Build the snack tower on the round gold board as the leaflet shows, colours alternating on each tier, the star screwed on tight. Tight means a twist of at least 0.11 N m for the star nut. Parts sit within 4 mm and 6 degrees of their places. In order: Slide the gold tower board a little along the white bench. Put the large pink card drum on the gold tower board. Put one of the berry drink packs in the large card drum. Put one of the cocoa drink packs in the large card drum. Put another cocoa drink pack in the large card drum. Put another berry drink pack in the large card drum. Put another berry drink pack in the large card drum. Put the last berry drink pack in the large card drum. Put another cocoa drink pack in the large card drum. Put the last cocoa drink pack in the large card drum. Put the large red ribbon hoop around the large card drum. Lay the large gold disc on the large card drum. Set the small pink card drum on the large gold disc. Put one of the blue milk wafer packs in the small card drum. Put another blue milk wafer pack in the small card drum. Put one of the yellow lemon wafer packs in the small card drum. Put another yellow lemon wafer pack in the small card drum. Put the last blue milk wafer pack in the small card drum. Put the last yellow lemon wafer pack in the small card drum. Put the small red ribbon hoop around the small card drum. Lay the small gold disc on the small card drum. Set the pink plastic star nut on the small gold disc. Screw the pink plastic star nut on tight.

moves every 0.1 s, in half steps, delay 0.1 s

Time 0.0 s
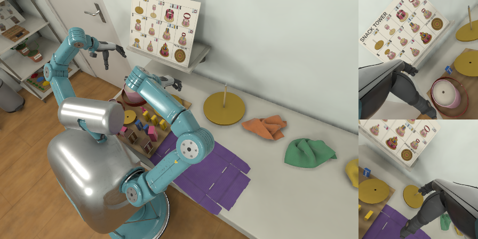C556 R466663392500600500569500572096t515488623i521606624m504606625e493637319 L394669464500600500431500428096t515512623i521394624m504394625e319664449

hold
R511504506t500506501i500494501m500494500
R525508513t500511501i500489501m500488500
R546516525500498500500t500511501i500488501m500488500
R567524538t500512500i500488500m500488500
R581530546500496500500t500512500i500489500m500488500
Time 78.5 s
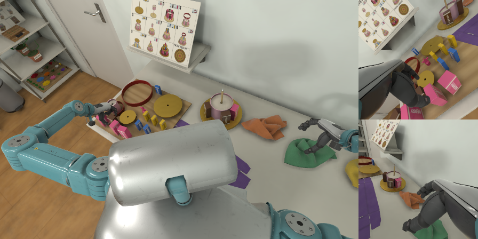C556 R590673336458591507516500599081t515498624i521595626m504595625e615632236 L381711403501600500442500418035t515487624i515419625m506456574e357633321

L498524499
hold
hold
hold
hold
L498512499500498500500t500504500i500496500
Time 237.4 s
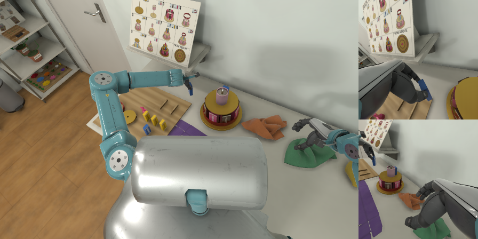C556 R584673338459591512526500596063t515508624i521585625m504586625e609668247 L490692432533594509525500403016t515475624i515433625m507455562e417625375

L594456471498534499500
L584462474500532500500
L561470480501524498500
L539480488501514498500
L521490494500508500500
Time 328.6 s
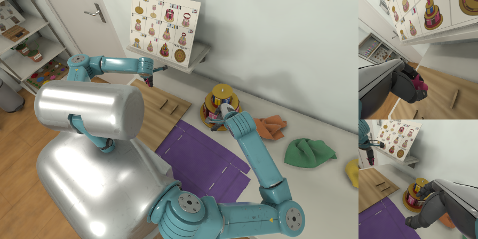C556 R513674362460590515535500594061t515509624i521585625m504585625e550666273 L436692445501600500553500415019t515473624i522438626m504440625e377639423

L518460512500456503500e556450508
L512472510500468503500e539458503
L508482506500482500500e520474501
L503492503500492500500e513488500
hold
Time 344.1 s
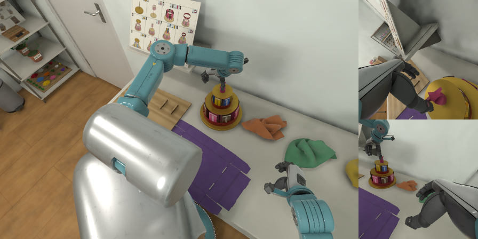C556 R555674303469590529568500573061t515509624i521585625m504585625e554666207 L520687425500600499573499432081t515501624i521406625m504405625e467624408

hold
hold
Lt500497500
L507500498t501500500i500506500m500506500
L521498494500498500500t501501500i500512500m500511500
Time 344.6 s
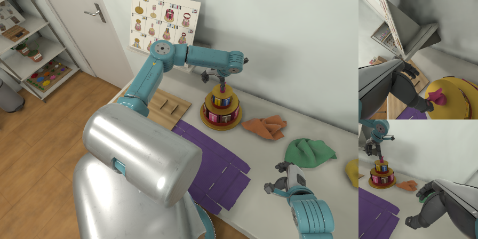C556 R555674303469590529568500573061t515509624i521585625m504585625e554666207 L520687425500600499573499432081t515501625i521406625m504405625e467624408

L535498490i500512500m500512500
L540498486500498500500t500501500i500512500m500512500
L536498488i500512500m500512500
L525498492i500512500m500512500
L514498496i500512500m500512500
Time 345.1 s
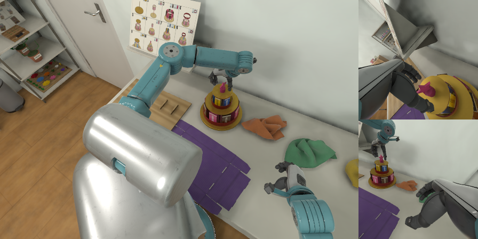C556 R555674303469590529568500573061t515509624i521585625m504585625e554666207 L528687423500600499574499433063t515502625i521425625m504425625e475625404

L507500498t500496500i500501500m500499500
Lt500489500i500502499m500499499
L500500500t500497500i500502500m500504500
Lt500495499i500504500m500504500
Lt500492500m500504501
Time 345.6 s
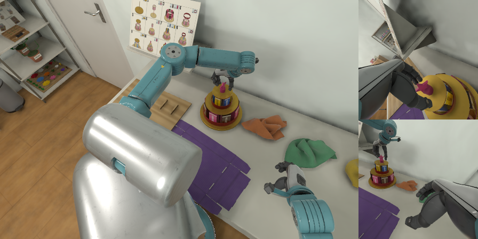C556 R555674303469590529568500573061t515509624i521585625m504585625e554666207 L529687422500600499574499433048t515495625i521433625m504432625e477625403

L500500500500498500500t500487500m500502500
Lt500486500
Lt500486500
Lt500494500i500504500m500505500
Lt500495500
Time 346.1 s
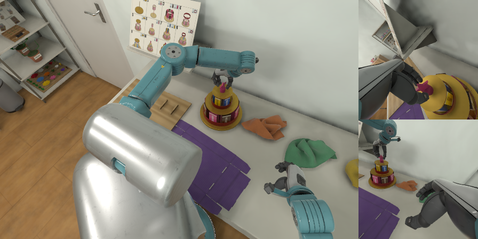C556 R555674303469590529568500573061t515509624i521585625m504585625e554666207 L529687422500600499575499434028t515478625i521435625m504435625e477625403

Lt500495500i500504500m500505500
Lt500494500i500504500m500505500
Lt500494500i500504500m500505500
Lt500494500i500505500m500505500
Lt500494500i500505500m500505500
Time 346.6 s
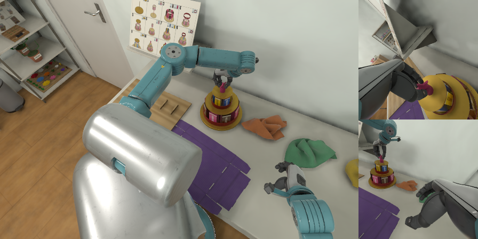C556 R555674303469590529568500573061t515509624i521585625m504585625e554666207 L529687422500600499575499434014t515471625i521442625m504443625e477625403

Lt500494500i500505500m500505500
Lt500494500i500505500m500501500
Lt500494500i500504500m500500499
L500500500500514500500t500495498i500503498m500503498
L500500500500548500500t501486495i499509496m500508497e472486515
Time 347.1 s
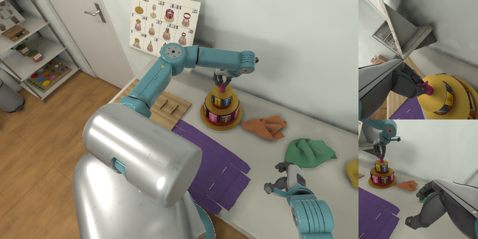C556 R555674303469590529568500573061t515509624i521585625m504585625e554666207 L529687422500600499575499434004t515464625i521447626m504445626e477625403

L500500500500578500500t502478490i499515492m501511495
L500500500501590498500t502475489i499518492
L500500500501592498500t502475489m501508496
L500498500500590500500i499518492e424490526
L498498499499590502500t501476489i503519491m500506497
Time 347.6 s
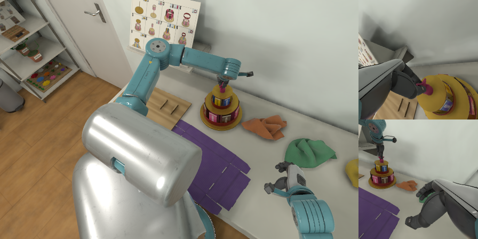C556 R555674303469590529568500573061t515509624i521585625m504585625e554666207 L530687423500600500510500401000t517462624i516446625m505450624e463623409

L498498499498590499500t500476490i502520491
L500500500498592499500
L498500499498592499500
L498498499498590499500e435510506
L498500499499590502500t498477490i500521490m500506497
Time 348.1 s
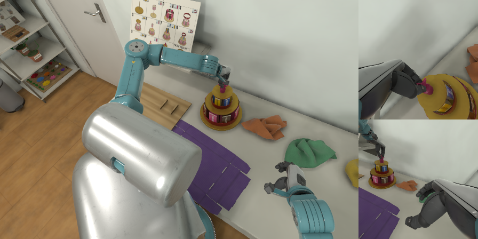C556 R555674303469590529568500573061t515509624i521585625m504585625e553666207 L530687423500600500433500426000t518461624i519445626m505450625e443624413

L497500497499588502500
L497500497497584500500
L497500497498578499500t497477490i498520491
L497500497498570499500
L497498497497562500500
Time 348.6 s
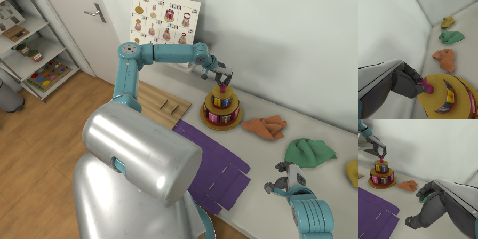C556 R555674303469590529568500573061t515509624i521585625m504585625e553666207 L530687423500600501400500493000t520462624i524445626m504450624e435627413

L497498497497552500500t493477489i494519491m500503498
L497498497497540500500
L497498500499522502500t491476489i495520491m500501500e516494500
L499498502499508502500t492478490i498524489
L499498504
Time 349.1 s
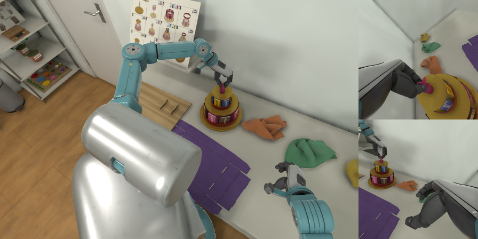C556 R555674303469590529568500573061t515509624i521585625m504585625e553666207 L529687422500600500404500527000t520461624i519444626m504451624e439628414

hold
Lt493478490i499522490m500503499
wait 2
Lt490477489i497521490m500501499
hold
L499498502499510502500
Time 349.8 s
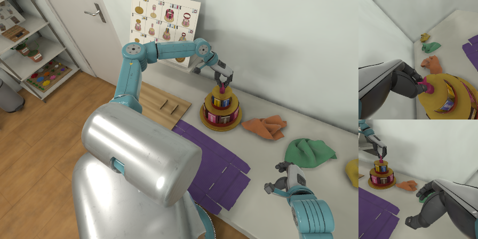C556 R555674303469590529568500573061t515509624i521585625m504585625e553666207 L530687422500600501404500527000t521461624i523444626m504452624e439627414

L499498504499520502500t490478489i499523489
L501498506499528502500
L502498507500532500500
L502498507500530500500t489478490m501501500
L502498507499526502500t488479490m501505497
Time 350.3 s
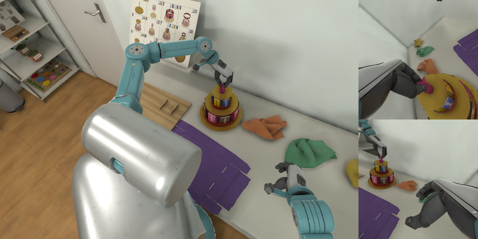C556 R555674303469590529568500573061t515509624i521585625m504585625e553666207 L530687422500600500411500545000t520461624i519443626m504452624e442628414

L502498504499518502500
L502498504
Lt487478490m500501500
hold
hold
Lt495488496i501514495
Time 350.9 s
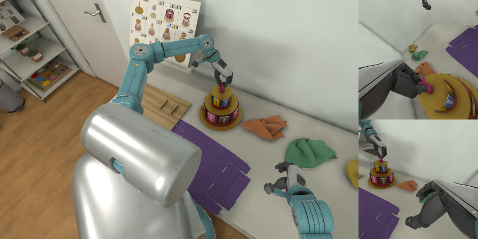C556 R555674303469590529568500573061t515509624i521585625m504585625e553666207 L530687422500600500417500556000t521462624i519444626m505455623e446629413

Lt499499500i500501500m500500499
Lt499501500i500499500m500499500
Lt498501499i499499499m500498500
Lt498502499i499498499m500497500
Lt498503500i500498500m500496501
Lt495509501i500493500m500486502
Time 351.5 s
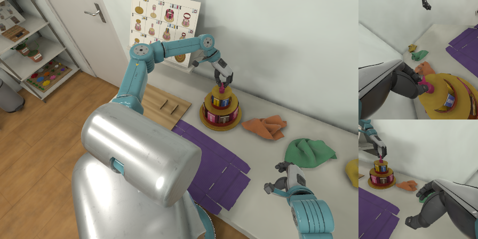C556 R555674303469590529568500573061t515509624i521585625m504585625e553666207 L530687423500600500417500556002t524464624i519441626m505453622e446629413

Lt492516500i501489499m500480502
Lt491519499i502489499m500485501
Lt496509500i502493500m500488502
Lt499500500
hold
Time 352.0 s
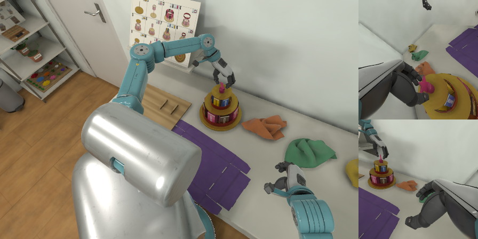C556 R555674303469590529568500573061t515509624i521585625m504585625e553666207 L530687423500600500417500556037t515482624i521429625m505433625e446629413

L500490500i500501500
L500472500
L496454499
L487446500
L470452499500490500500
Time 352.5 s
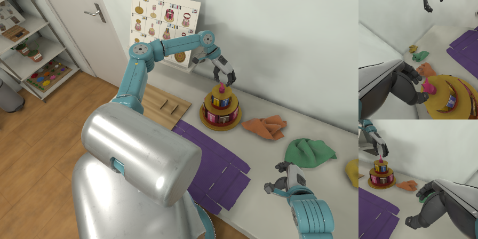C556 R555674303469590529568500573061t515509624i521585625m504585625e553666207 L530683423500600500417500556035t515479624i521429626m505429626e446628413

L451470496500472500500
L431486495500458500500
L415494492500452500500
L407496490499450502500
L404496491497450500500
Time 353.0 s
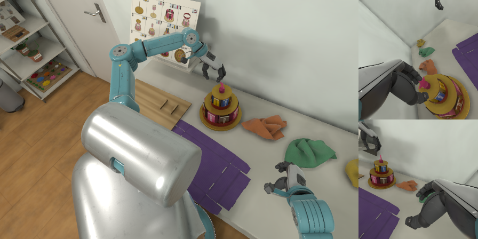C556 R555674303469590529568500573061t515509624i521585625m504585625e553666207 L515674422500600501405500532035t515478624i521429626m505429626e425628412

L411496491498454499500e401536462
L428496493500462500500e424536463
L450498495499472502500
L473498498499484502500
L486500499499492502500
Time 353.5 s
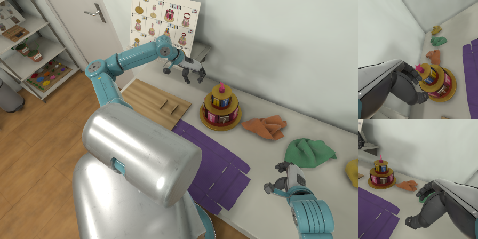C556 R555674303469590529568500573061t515509624i521585625m504585625e554666207 L494673420500600500400500494035t515478624i521429626m505429626e401636404

hold
hold
hold
hold
hold
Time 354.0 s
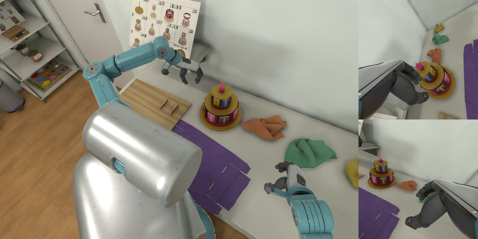C556 R555674303469590529568500573061t515509624i521585625m504585625e554666207 L492673419500600500400500490035t515478624i521429626m505429626e400637403

hold
hold
hold
hold
hold
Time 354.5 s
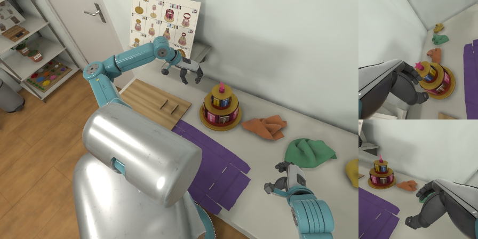C556 R555674303469590529568500573061t515509624i521585625m504585625e554666207 L492673419500600500400500490035t515478624i521429626m505429626e400637403

done
